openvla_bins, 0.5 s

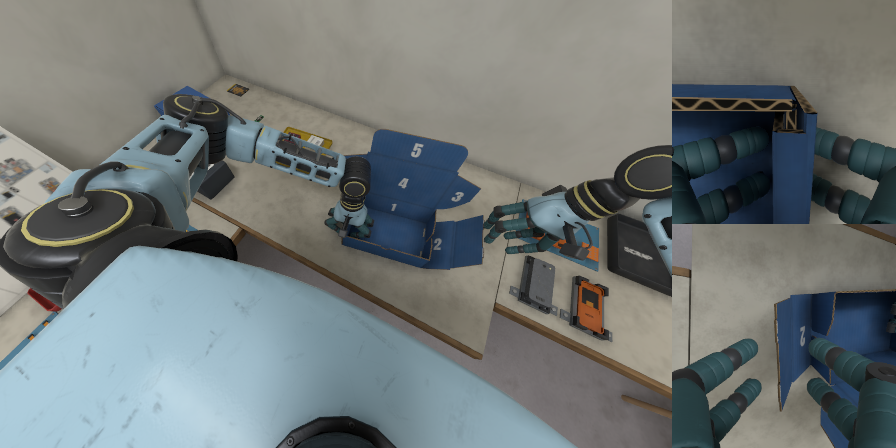R 350 27 475, -31 43 85, -90 -42 -12, 38, tips 19 -27 131, 19 27 131, -19 27 131, -19 -27 131. L 36 22 667, -3 55 83, -95 -27 14, 19, tips 19 18 109, 19 -18 109, -19 -17 109, -19 18 109. Base. Head 29 63. Camera 602, 0 -46 -89

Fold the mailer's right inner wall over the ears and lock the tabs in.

135 131 127 124 134 124 91 128 128 128 128 128 128 128 128 128 128 128 128 128 128 128 128 128 128 45 128 128 128 128 128 128 128 128 128 128 128 128 128 128 128 128 128
